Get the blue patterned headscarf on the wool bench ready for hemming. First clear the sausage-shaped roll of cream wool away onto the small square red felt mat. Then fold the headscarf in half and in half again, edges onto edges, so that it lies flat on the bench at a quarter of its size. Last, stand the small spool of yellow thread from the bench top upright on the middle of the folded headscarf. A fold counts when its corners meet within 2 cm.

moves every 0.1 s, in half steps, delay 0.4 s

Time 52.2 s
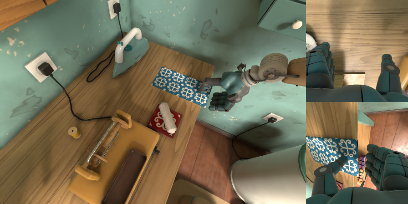C559 R577638342463591519582541460058t500456680i543540683m514540683r486540683l457540683e663543282 L415620202499600501546500589156t500597680i543407683m514407683r486407683l457407683e486531160

R494498500501500503500t500502500i500498500m500498500r500498500l500498500
R494496498t500505500i500495500m500495500r500495500l500495500
R496496499t500504500i500495500m500495500r500495500l500495500
R496496499t500507500i500495500m500495500r500495500l500495500
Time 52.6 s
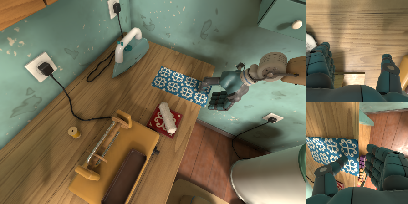C559 R576637343463591518582541459056t500457680i543539683m514539683r486539683l457539683e662543282 L415620202499600501546500589156t500597680i543407683m514407683r486407683l457407683e486531160

R496498499502500501500t500505500i500495500m500495500r500495500l500495500
R496498499501500503500t500507500i500495500m500495500r500495500l500495500
R496496499t500504500i500495500m500495500r500495500l500495500
R496496499t500507500i500496500m500496500r500496500l500496500
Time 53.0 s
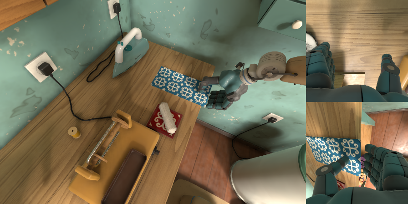C559 R575637343462591519581542460046t500462680i543533683m514533683r486533683l457533683e662543282 L415620202499600501546500589156t500597680i543407683m514407683r486407683l457407683e486531160

R496494499497500490500t500504500i500496500m500496500r500496500l500496500
R499492497491500482500t500506500i500496500m500496500r500496500l500496500
R499490497490500480500i500496500m500496500r500496500l500496500
R501492498491500482500t500507500i500496500m500496500r500496500l500496500
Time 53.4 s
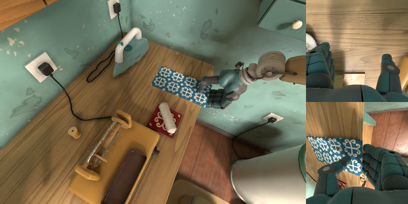C559 R574636344461590519581543460034t500468680i543528683m514528683r486528683l457528683e662543283 L415620202499600501546500589156t500597680i543407683m514407683r486407683l457407683e486531160

R501492498493500485500t500504500i500496500m500496500r500496500l500496500
R501494496494500485500t500504500i500496500m500496500r500496500l500496500
R501496496497500490500t500504500i500496500m500496500r500496500l500496500
Rt500504500i500496500m500496500r500496500l500496500
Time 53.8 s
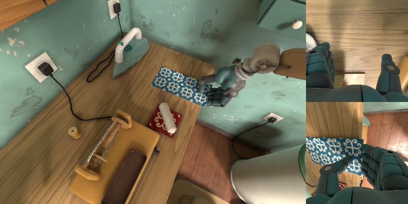C559 R573635344472595514585531458025t500473680i543523683m514523683r486523683l457523683e657543286 L415620202499600501546500589156t500597680i543407683m514407683r486407683l457407683e486531160

Rt500501500i500501500m500501500r500501500l500501500
Rt500507497i500498499m500498499r500498499l500498499
Rt500513495i500495498m500495498r500495498l500495498
R501500496498500495500t500514495i500494498m500494498r500494498l500494498
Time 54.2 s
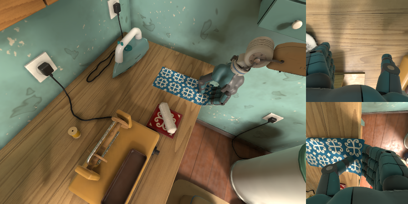C559 R573634344480597510587523456016t500477680i543519683m514519683r486519683l457519683e653544289 L415620202499600501546500589156t500597680i543407683m514407683r486407683l457407683e487531160

R499498497495500490500t500508497i500496499m500496499r500496499l500496499
R499496497495500490500t500503499
R499496497496500492500t500500501i500499501m500499501r500499501l500499501
R501496496498500495500t500499501i500500501m500500501r500500501l500500501
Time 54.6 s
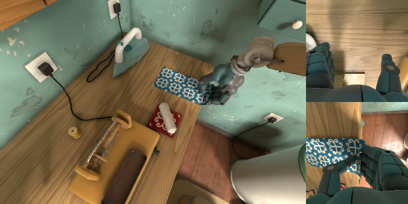C559 R573634344480598510587522456005t500484678i543515682m514515682r486515682l457515682e653544289 L415620202499600501546500589156t500597680i543407683m514407683r486407683l457407683e487531160

hold
Ri500499500m500499500r500499500l500499500
Rt500499501
hold
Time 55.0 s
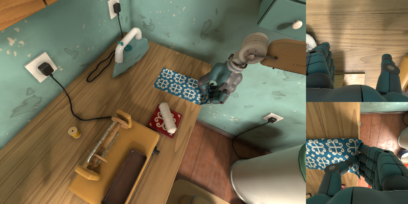C559 R573633344486599507588515456000t500489676i543513682m514513682r486513682l457513682e649545291 L415620202499600501546500589156t500597680i543407683m514407683r486407683l457407683e487531160

hold
hold
R501496498
R498490499
R493482502t500499501
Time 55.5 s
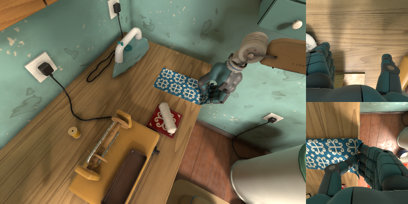C559 R573633344487599506588514456000t500488677i543512682m514512682r486512682l457512682e648545291 L415620202499600501546500589156t500597680i543407683m514407683r486407683l457407683e487531160

R486476504
R481470506i500501501m500501501r500501501l500501501
R476468509
R466466514501498498500
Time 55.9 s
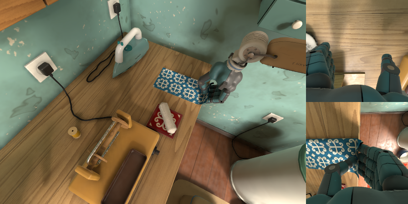C559 R573632344487599506588514456000t500488677i543512682m514512682r486512682l457512682e648545292 L415620202499600501546500589156t500597680i543407683m514407683r486407683l457407683e487531160

R458468517500496500500i500499500m500499500r500499500l500499500
R451472519500496500500
R446478522502496501500
R439486523501496503500
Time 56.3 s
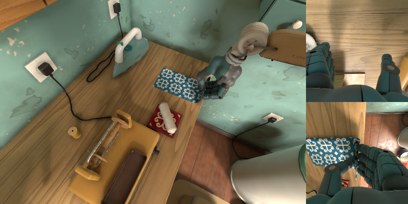C559 R569627346487599506588514456000t500487678i543512683m514512683r486512683l457512683e646543295 L415620202499600501546500589156t500597680i543407683m514407683r486407683l457407683e487531160

R436492526501496503500
R433494528503496503500
R434496526
R441500524502498501500
